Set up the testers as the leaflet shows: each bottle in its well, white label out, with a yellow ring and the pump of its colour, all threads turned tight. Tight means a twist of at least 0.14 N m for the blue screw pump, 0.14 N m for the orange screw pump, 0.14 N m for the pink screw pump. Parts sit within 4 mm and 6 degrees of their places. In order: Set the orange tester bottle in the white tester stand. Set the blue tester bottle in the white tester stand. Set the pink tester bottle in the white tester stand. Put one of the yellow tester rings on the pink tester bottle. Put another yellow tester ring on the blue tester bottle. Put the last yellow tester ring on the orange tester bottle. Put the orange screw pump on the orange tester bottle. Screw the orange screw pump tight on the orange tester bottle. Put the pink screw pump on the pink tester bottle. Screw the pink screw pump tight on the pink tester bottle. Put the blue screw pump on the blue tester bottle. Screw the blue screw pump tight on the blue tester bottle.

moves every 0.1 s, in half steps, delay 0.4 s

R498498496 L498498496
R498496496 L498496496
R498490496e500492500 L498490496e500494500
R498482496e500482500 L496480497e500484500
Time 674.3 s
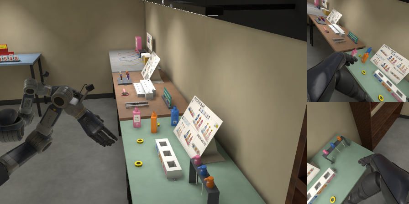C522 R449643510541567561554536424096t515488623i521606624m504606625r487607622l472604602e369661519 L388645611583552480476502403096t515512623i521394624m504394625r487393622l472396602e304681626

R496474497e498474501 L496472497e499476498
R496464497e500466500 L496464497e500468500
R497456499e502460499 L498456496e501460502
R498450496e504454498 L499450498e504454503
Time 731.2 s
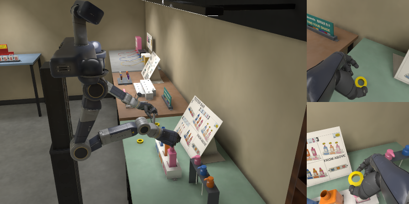C522 R523691568522573565594500467025t516519625i515573625m506544568r490541560l479540554e413671520 L499722713558570458442500419037t515489624i515418626m506456575r490460566l479461560e396641689

Rt500503500i501497500m500500502
Rr500500501l501499502
R496500497m500499502r500500502 L496496497
Rt500502500i500498500m500499502l501500502
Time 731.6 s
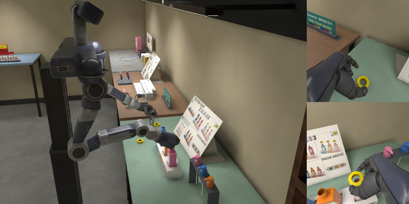C522 R523693567523573564594500466025t516519624i514573625m506544567r490541559l478541554e412671519 L499724714559570459443500418037t515489624i515418626m506456575r490460566l479461560e397643688

Rm500500502
Rm500500502r500499501
Rr500499501l500500501
R498500496r500500501 L498500496
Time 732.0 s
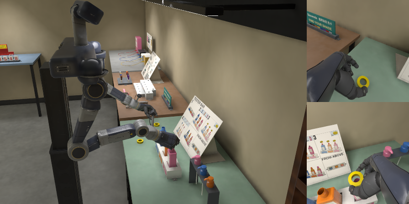C522 R522693567523573564594500466025t516519625i515573626m506544568r490541561l479540555e412671519 L499724714559570459443500418037t515489624i515418626m506456575r490460566l479461560e396643687

R500506496m500500501r500500501l500500501 L506512493
R502514495r500500501 L515528489
R503520496m500500501 L521544484499502498500
R501520497t499501500 L523552483
R498524496500502500500 L516546486502500499500
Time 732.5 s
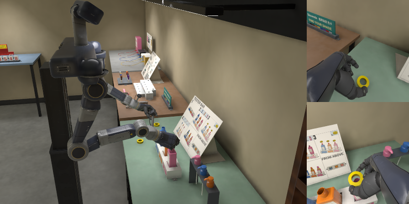C522 R522693567523573564594500466025t516519625i515574626m506543571r490541563l479540557e412671519 L499724714559570459443500418037t515489624i515418626m506456575r490460566l479461560e396643687

R496528497l500500501 L504534494
R496526497 L496516497
R496520497
hold
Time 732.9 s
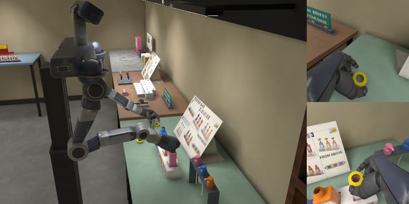C522 R523698567523573564594500466025t516518625i515574626m506543572r490540564l479540558e412671519 L503734711559569458442500418037t515489624i515418626m506456575r490460566l479461560e404651683

R499502498 Lt499501501
R499500498
hold
Rr500500501 Lt498501500
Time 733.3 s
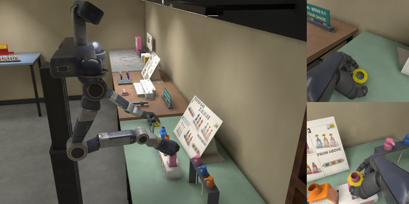C522 R523703567523573564594500466026t515518625i515574626m506543572r490540564l478540559e411671519 L503737710559569459442500418037t516489624i515418626m506456575r490460566l479461560e407654681

hold
R499500498m500500501
Lt497501499
R499500498
hold
R499500498
Lt497501500
Rt500501500i500499500 Lt499495500i500505500
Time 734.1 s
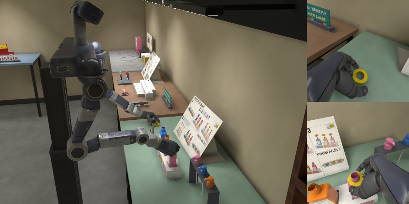C522 R523703567523573564594500465025t515518625i515573626m506543573r490540565l479540559e411671519 L503737710559569459442500418037t516489624i515418626m506456575r490460566l479461560e407654681

Rt500501500i500501500
Rt500498500i500502500
Rt500497500i500503500 Lt499496500i499505500
Rt500495500i500504500 Lt499496500
Rt500492500i500508500 L499500498
Rt500495500m500500501r500500501 Lt499500500
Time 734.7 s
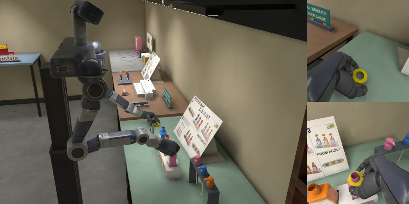C522 R523703567523573564594500465026t515518625i515574626m506543573r490540565l479540559e411671519 L503737710559569459442500418032t516486624i516422626m506456575r490460566l479461560e407654681

Rl500500501 Lt500484497i502518496m500500498r500500498l500500499
Lt502470492i504532490m500500497r500500497l500500497
Lt502468490i504531489m500500497l501500497
R498490496 L499488498t501477495i503522494m500500497r500500497l501499497
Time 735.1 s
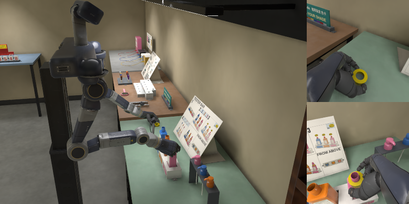C522 R523703567523573564594500465036t515511625i515581626m506543573r490540565l479540559e411671519 L504737711559569459442501418027t516483624i515424626m506456575r490460566l479461560e407654681

R496476491 L499470498t500486497i502513497m500500497r500500497l501499498
R490456489502502499500 L500446491t500495500i501505500m500500497l500500498
R485436492504504498500e491498491 L501422479t500498500i500501500m500500497r500500497l500500498
R475432507505510497500 L500408467m500500497l500500498
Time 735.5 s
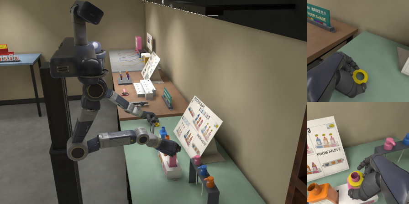C522 R523703567523573564594500465038t515510625i515583626m506543574r490540566l478540560e411671519 L504737710559569459442500418022t516480624i515429625m506456571r490460563l479461557e407654681

R466446536507520497500 L500406458t500498500r499499499l500499499
R467462547509522496500i500499500 L502408453m500500501l500500501
R474474539509516496500 L504410447t500499500i499501500m500500502r500499502l500500502
R486486522505510497500 L505414440m500500503
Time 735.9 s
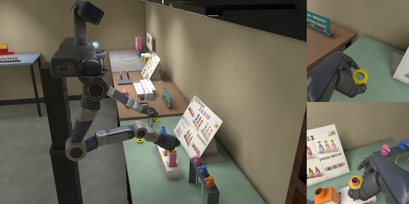C522 R521692566526572565593500463038t515510625i515583626m506543574r490540566l478540560e410670518 L504724708559570459443501418025t515482624i516427626m506456568r491460560l479460554e400648685

R494496507 L506420433m500500503r500500502l501501502
R497500499502500499500 L506428424t500497500i500503500r500500502
L507436417t501498500m500500502e499480507
L509448410r500500502l500500501e506496504
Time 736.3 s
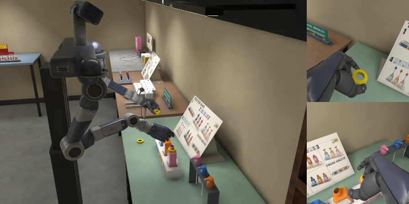C522 R515684575537567564587500451038t515510625i515583626m506543574r490540566l478540560e406669517 L504704697559570459443500418026t515482625i515427625m506456568r490459560l478460555e391635691

L508464404t500498500l500500501e512518497
L510478398m500500501l500500501e516542488
L512486397i500502500e521556479
L509494396m500500501l500500501e527564474
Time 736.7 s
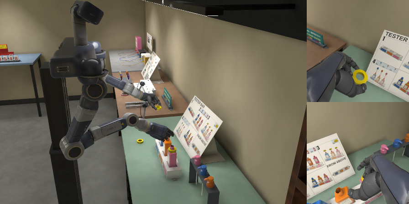C522 R515684575537567565587500450038t515510625i515583626m506543574r490540566l478540560e406669518 L506689681559570459443500418025t516482625i515427626m506456571r490459563l479461557e389628694

L508498395t500499499m500500501e534566469
R498498496 L509500396r500500501e539568462
L509504396e543568455
L508512399e542566449
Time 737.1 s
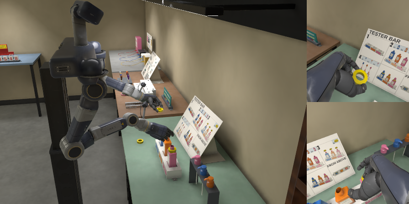C522 R515684575537567565587500450038t515510625i515583626m506543574r490540566l478540560e406669517 L508685659559570459443500418025t515482625i515427626m506457571r490459564l479461558e392635691

L508516404e540562444
L506522424e530546451
L503528454e516526468
L500524480e505510487
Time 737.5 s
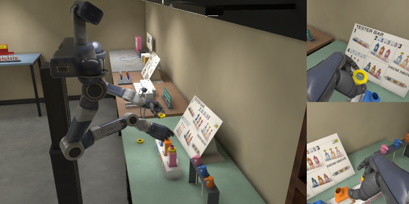C522 R515684575537567565587500450038t515510625i515583626m506543574r490540566l478540560e406669517 L511686637559570459442500418025t515482624i515427626m506457572r490459565l478461558e401650683

L497512493
Lm500500501
hold
hold
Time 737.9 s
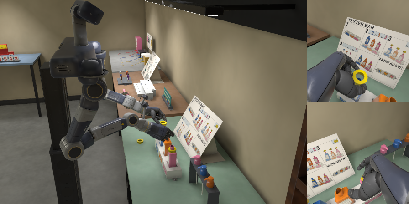C522 R515684575537567565587500450038t515510625i515583626m506543574r490540566l478540560e406669517 L512692623559570459442500418025t515482624i515427626m506457572r490459565l478461558e407661673

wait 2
L498500501
hold
L498498501
hold
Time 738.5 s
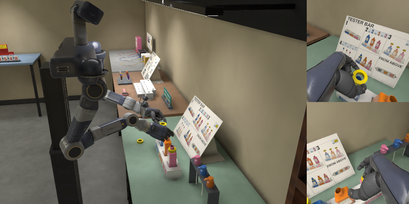C522 R515684575537567565587500450038t515510625i515583626m506543574r490540566l478540560e406669517 L512693622559570459442500418025t515482624i515427626m506457573r490459565l478461558e407661672

hold
L500508500
L500518500500498500500
L500520500
L499520498
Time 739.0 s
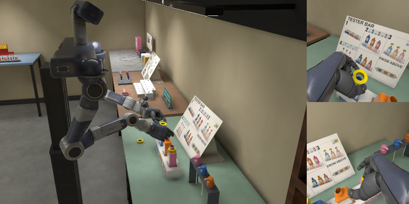C522 R515684575537567565587500450038t515510625i515583626m506543574r490540566l478540560e406669517 L512693623559570459442500418025t515482624i515427626m506457573r490459565l478461558e407661672

L499524498
L497528499e508496507
L497526499e513494514
L497520499e512494512
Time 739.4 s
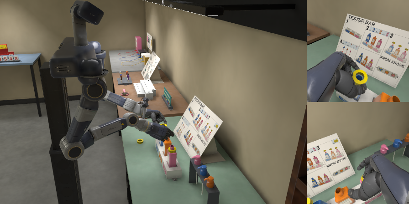C522 R515684575537567565587500450038t515510625i515583626m506543574r490540566l478540560e406669517 L513696623559570459443500418025t515482624i515427626m506457573r490459565l478461558e407661672

L497510499
hold
hold
R489500514500496500500 Lt500499500i500501500
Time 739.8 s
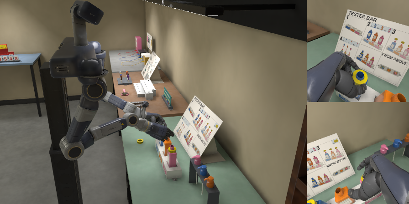C522 R515684575537567565587500450038t515510625i515583626m506543574r490540566l478540560e406669517 L513701623559570459443500418025t515482624i515427626m506457573r490459565l478461558e409661673

R480502532500492500500 L498496501t500499500i500501500
R468504555500488500500 L495482503t500502500i500498500
R457502573498484501500 L488462508500502500500t500503500i500497500
R451502580498482501500 L481440520500506500500t500505500i500496500
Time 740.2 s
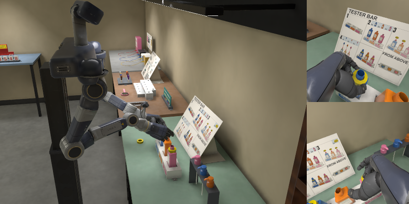C522 R515684575537567565587500450038t515510625i515583626m506543574r490540566l478540560e406669517 L512703623559570459443500418025t515482624i515427626m506457573r490459565l478461558e409661673

R450504583500480500500 L479428536499512498500t500508500i500490499
R451504585500480500500 L481434558499524498500t500505500i500492499m500500501r500500501l500500501
R452504582500480500500 L485446576497536499500t500502500i500496499
R454508581500480500500 L486450584497542499500
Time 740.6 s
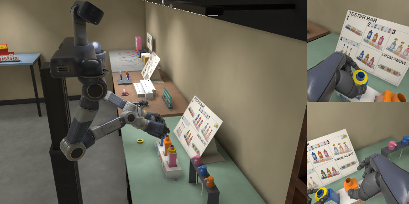C522 R509685587531567567591500458038t515510625i515582626m506543574r490540566l478540560e407669516 L512699624559570459443500418028t515484624i515425626m506457573r490459565l478461558e409659675

R455514579500480500500 L486450584497544499500
R456526576498478501500 L486452584497542499500
R458540571498478501500 L487452581498542496500
R460554565500476500500 L489458562498534496500
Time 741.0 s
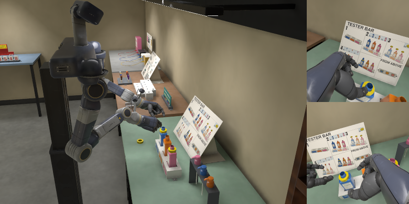C522 R498686605521567571596500472038t515510625i515582626m506543574r490540566l478540560e415672516 L508685636551569449429500429038t515490624i515416625m506457574r490459565l478461559e403639692

R464566559500476500500 L491470542497524499500
R467574553500478500500 L494484520498512501500
R473578546500478500500 L496494506500504500500e497500499
R477582540500478500500 L498498496e496506500
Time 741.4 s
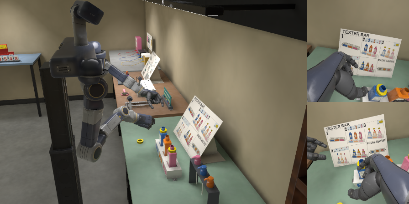C522 R488692623509568572599500487038t515510625i515582626m506543574r490540566l478540560e426674519 L504675654533568434411500455037t515489624i515417625m506457574r490459566l478461559e401604703

R480580534500480500500
R485564525498486501500
R489544514498490501500
R494524505500494500500
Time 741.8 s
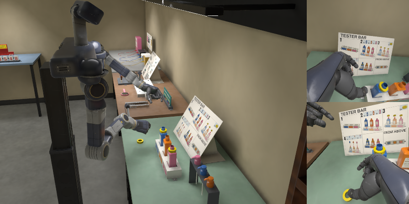C522 R481708636497569572600500505038t515510625i515582626m506543574r490540566l478540560e434675522 L503671660525567430406500466037t515489624i515417625m506457574r490459566l478461559e402596703

hold
hold
hold
hold
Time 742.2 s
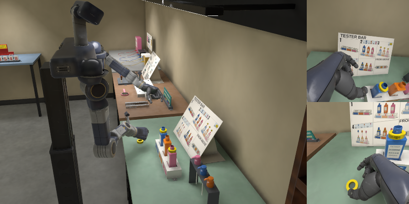C522 R477722642488570571599500516038t515510625i515582626m506543574r490540566l478540560e441675525 L503671660526567430406500466037t515489624i515417625m506457574r490459566l478461559e402596703

hold
L498500496
hold
L498500496
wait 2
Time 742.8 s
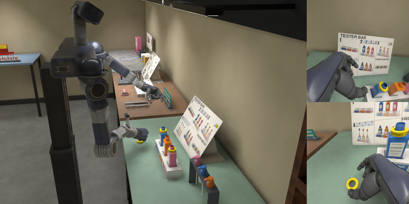C522 R477723642488569571599500517038t515510625i515582626m506543574r490540566l478540560e442675525 L503671660526567430406500466037t515489624i515417625m506457574r490459566l478461559e402596703

R499514507
R497530517
R494546525
R495556527
R497546517
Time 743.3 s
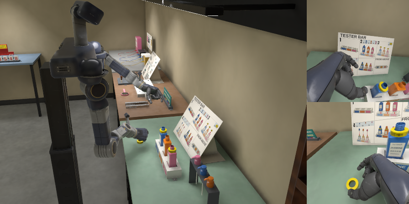C522 R477723642488569571599500517038t515510625i515582626m506543574r490540566l478540560e442675525 L503671660526567430406500466037t515489624i515417625m506457574r490459566l478461559e403596703

R498532505
R497516499
hold
R497502495500500500500t499504499i500495499
